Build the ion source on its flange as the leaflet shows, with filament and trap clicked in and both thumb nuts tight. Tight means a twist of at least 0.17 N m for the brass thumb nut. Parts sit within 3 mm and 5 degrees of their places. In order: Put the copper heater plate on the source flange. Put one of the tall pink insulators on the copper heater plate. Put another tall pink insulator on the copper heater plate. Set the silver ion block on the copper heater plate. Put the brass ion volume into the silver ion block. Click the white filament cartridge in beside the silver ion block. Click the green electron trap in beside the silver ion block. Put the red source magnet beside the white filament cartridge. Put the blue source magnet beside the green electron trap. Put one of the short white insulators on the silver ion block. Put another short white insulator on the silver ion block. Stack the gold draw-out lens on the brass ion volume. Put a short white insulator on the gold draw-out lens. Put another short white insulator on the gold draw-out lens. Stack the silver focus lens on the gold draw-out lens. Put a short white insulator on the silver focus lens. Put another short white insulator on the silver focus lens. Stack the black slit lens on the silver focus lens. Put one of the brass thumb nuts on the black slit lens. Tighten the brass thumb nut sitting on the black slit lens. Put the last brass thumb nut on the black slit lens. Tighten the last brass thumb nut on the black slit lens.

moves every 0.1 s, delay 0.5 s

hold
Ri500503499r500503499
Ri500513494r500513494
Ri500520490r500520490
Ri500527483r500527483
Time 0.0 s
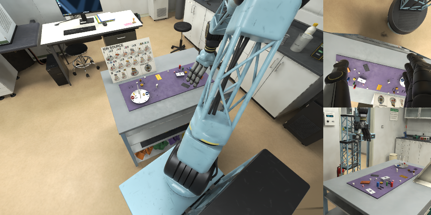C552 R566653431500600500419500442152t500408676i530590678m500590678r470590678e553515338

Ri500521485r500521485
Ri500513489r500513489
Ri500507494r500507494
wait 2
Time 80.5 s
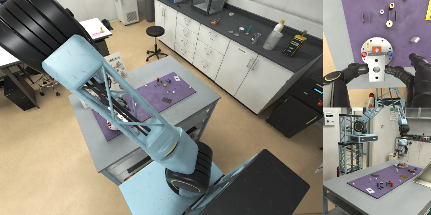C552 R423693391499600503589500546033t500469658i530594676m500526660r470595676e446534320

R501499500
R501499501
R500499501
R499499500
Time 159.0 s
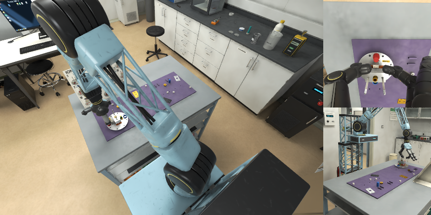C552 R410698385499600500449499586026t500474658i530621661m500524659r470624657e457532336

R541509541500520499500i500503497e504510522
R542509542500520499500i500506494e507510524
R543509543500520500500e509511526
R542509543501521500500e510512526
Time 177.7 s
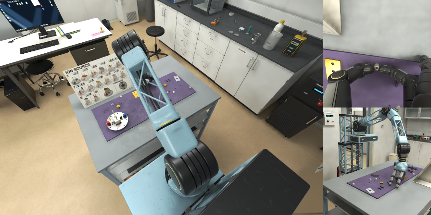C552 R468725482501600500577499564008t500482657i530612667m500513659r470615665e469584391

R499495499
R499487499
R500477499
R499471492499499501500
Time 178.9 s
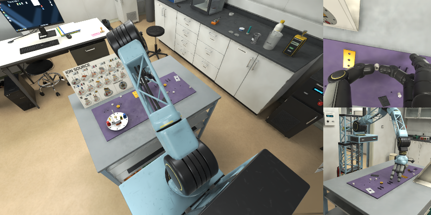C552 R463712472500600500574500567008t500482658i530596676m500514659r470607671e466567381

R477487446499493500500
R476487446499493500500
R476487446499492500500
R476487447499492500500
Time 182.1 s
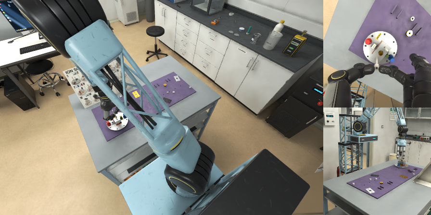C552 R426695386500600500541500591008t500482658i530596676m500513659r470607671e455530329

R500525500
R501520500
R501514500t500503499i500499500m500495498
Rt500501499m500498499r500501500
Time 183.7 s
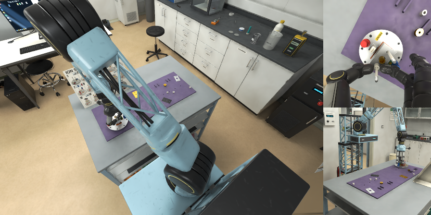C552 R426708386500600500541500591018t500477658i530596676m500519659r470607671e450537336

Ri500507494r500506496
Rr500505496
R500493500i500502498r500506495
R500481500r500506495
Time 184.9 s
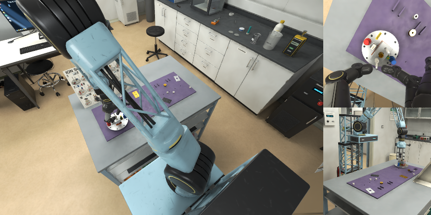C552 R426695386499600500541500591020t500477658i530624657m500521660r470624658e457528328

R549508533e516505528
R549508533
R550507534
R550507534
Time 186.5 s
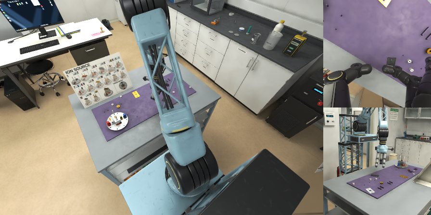C552 R499701435500600500541501591024t500475658i530624657m500523660r470624658e493538370

R549507533
R549508533
R548507533
R547507532
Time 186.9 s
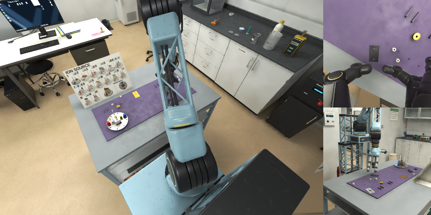C552 R519704448499600499541501591024t500475658i530624657m500523660r470624658e504545380

R543507529
R538506525501501499500
R532505521
R526506518e513518510
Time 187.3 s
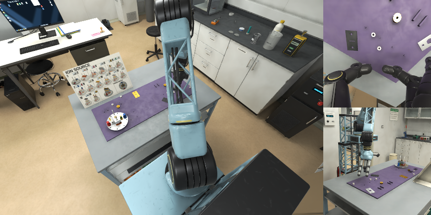C552 R539707461499600499541501591024t500475658i530624657m500523660r470624658e516554389

R519509513501500500500e510516509
R511511508e506513507
R505510503
hold
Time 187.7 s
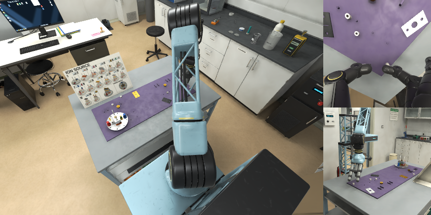C552 R557710473500600499542501591024t500475658i530624657m500523660r470624658e525563395

hold
hold
hold
hold
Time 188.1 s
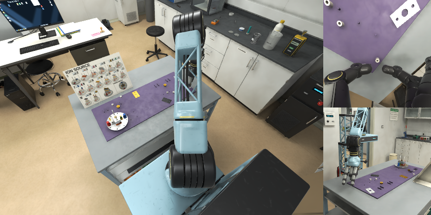C552 R563714477500600499542501591024t500475658i530624657m500523660r470624658e528569398

R500509499
R501517499
R500523498
R500521499
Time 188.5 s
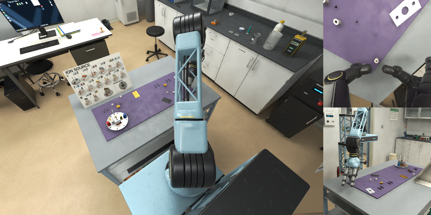C552 R563714477500600500542500591024t500475658i530624657m500523660r470624658e528569398

R500517499
R501512500
R501506500
hold
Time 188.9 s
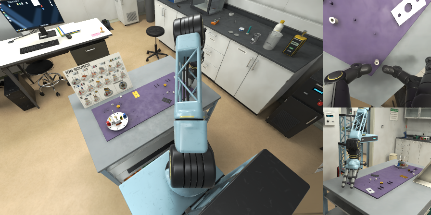C552 R563720477500600500542500591024t500475658i530624657m500523660r470624658e529572399

hold
Rt500503500m500498500
Rt500506500m500495500
hold
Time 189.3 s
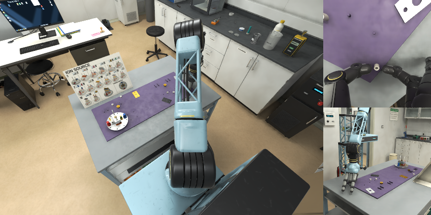C552 R563726477500600500542500591024t500475658i530624657m500523660r470624658e529576401

Rt500504500m500495500
Rt500503500m500495500
Rt500503500m500495500
Rt500503500m500499500
Rt500500499i500499501m500498499
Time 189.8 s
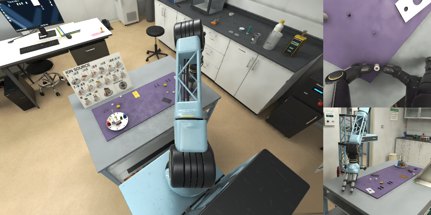C552 R563726477500600500542500591018t500478658i530624657m500520660r470624658e530576401

Rt500501498i500497503m500495497r500497502
Rt500503497i500493506m500492495r500493506
Ri500492506m500493496r500490508
Rt500504498i500492506m500493497r500492506
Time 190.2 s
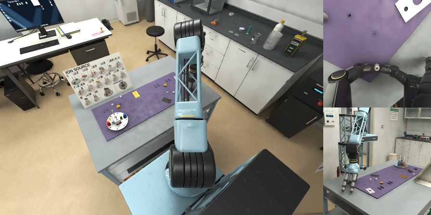C552 R564725477500600500542500591011t500481658i530624657m500515661r470624658e530576401

Ri500492506r500495504
Ri500492505m500494498r500498501
Rt500504498i500492505r500499501
Rt500505498i500492505m500493497r500498501
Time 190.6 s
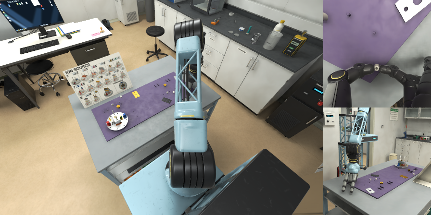C552 R563726477500600500542500591009t500482657i530620661m500514659r470617664e529576401

Ri500492505r500496503
Ri500492505
R500498500i500492504
R500494499i500491504r500499500
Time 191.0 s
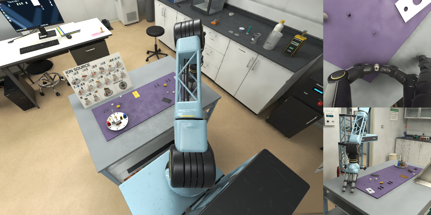C552 R564725477500600500542500591009t500482657i530610668m500514659r470610669e529576401

R499486499i500492504r500501499
R498476499i500494503r500501499
R492472496r500497502
R481476489
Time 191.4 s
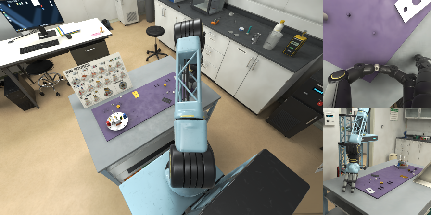C552 R564725477500600501542499591008t500482657i530604671m500514659r470608671e529575401

R467483482
R457488476
R451491472
R449492471
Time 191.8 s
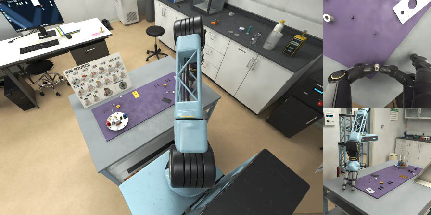C552 R563719476500600500542500591008t500482657i530595676m500514659r470607671e528569398

R448492471
R448492471
R449492470
R449492470499499500500
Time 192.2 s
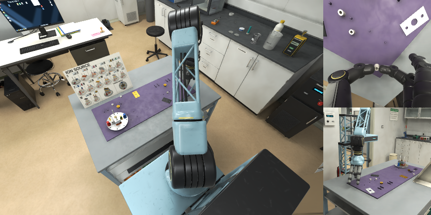C552 R549712469500600500542500591008t500482657i530594676m500514659r470603673e519559392

R449491471
R448492471
R449492471e468486477
R449492470
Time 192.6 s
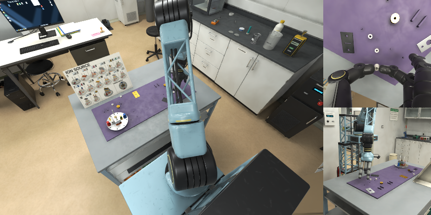C552 R528709457500600500542500591008t500482657i530594676m500514659r470603673e506550384

R449492471
R449492471
R450492471
R449492471
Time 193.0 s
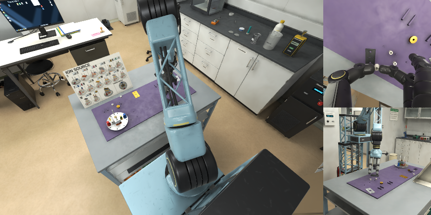C552 R508706446500600500541500591008t500482657i530594676m500514659r470603673e494543376

R449491471
R449492470
R449492470
R449492471500499500500
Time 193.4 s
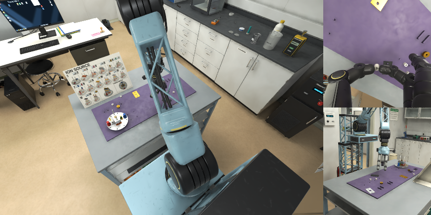C552 R487702434500600500541500591008t500482657i530594676m500514659r470603673e482538365

R449492471
R449492471
R450492471
R452493473
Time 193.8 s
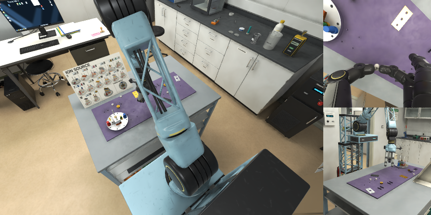C552 R466699422500600500541500591008t500482657i530594676m500514659r470603673e472535355

R456493475
R461494477
R466494481
R471496484
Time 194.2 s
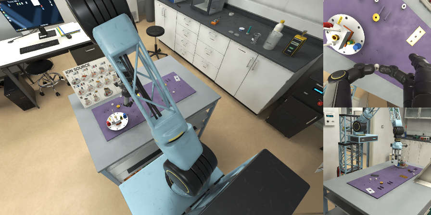C552 R446696411500600500541500591008t500482657i530594676m500514659r470603673e462533343

R478498488
R485502491
R493503496
R497503498
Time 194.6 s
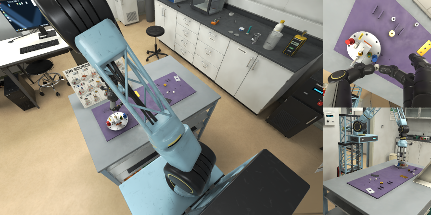C552 R428693401500600500541500591008t500482657i530594676m500514659r470603673e455532334

hold
hold
hold
hold
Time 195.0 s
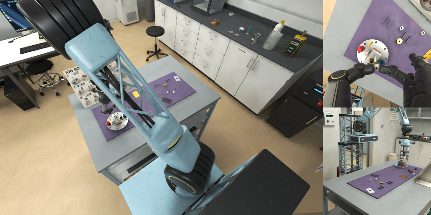C552 R420693396500600500541500591008t500482657i530594676m500514659r470603673e452533332

hold
hold
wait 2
R499501501498500501500
R498503502496500502500
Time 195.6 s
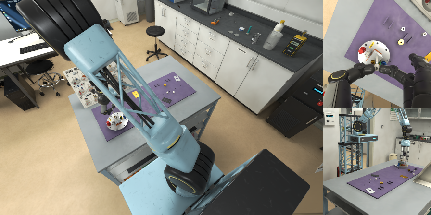C552 R420693396500600500541500591008t500482657i530594676m500514659r470603673e452533332

R500505502
R502506500
R502505498
R500505499
R500512501e493508504
R500519500
R500525500
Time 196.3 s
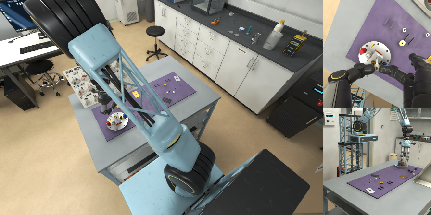C552 R419695396498600496541504591008t500482657i530594676m500514659r470603673e453535335

R500525500
R501520500
R500513500500500500500t500503499m500495498r500501499
Rt500501499m500498499r500501500
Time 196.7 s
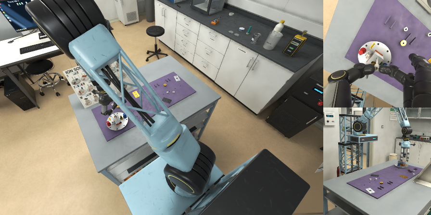C552 R419698396498600496541504591008t500482657i530594676m500514659r470603673e450537337

Rt500499500m500500499r500501500
Rm500501500r500499500
Rt500499500
Rt500499500m500501500
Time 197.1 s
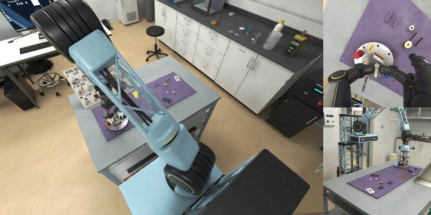C552 R419707396499600496541504591008t500482657i530594676m500514659r470603673e448542341

Rt500497500m500503500r500503498
Rt500495500i500510495m500506500r500515490
Ri500519489m500505500r500514491
Rt500498500i500520488r500521486
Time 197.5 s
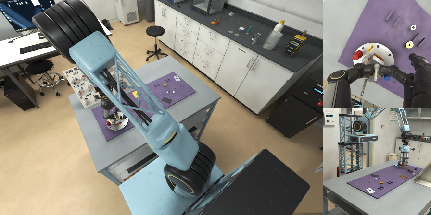C552 R419708396499600496541504591011t500481658i530594676m500515660r470601674e448542341

Ri500518488r500515489
Ri500513491r500511492
Ri500508494
Ri500504497r500505496
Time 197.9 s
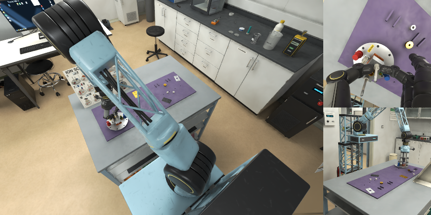C552 R419708396499600496541504591018t500477658i530600674m500519660r470602674e448542341

Rr500505496
Rr500505496
R500494500i500501499r500505496
R500483500r500505496
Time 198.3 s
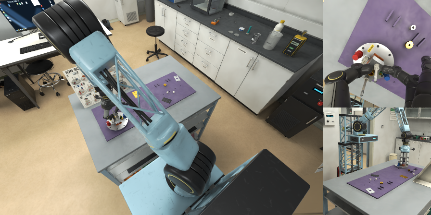C552 R419708396499600496541504591021t500476657i530622659m500521660r470615665e448542341

R500470500
R501462500i500502498
R503465505500501500500r500502498
R506476512500503500500
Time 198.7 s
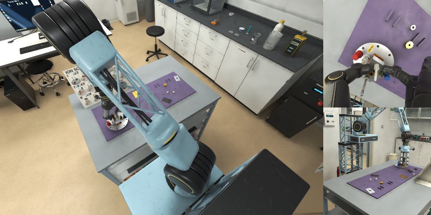C552 R419708396499600496541504591022t500476658i530623658m500521660r470620661e448542341

R511492524500506499500t500497500m500504500
R515505536500510499500t500493500m500507500r500503497
R519514544500512499500t500490501m500510500
R522517548500513500500t500491501m500509500
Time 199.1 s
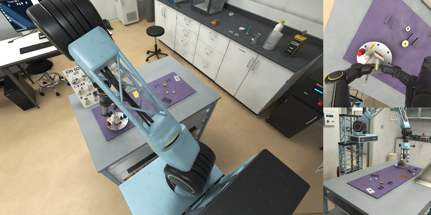C552 R419696396498600497541504591022t500476658i530623659m500521660r470623659e453534335

R522516549501513500500
R522516550502514500500t500497500
R522516549502514500500
R523516549501513500500
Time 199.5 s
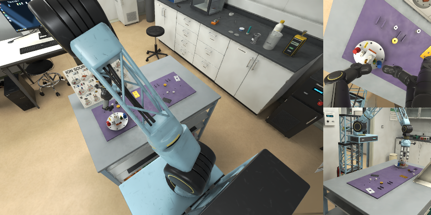C552 R424693407499600497550503587030t500472658i530623659m500526660r470623659e453538341

R522515548501513499500
R520515546502512499500
R517514541502511500500
R517512536502510500500
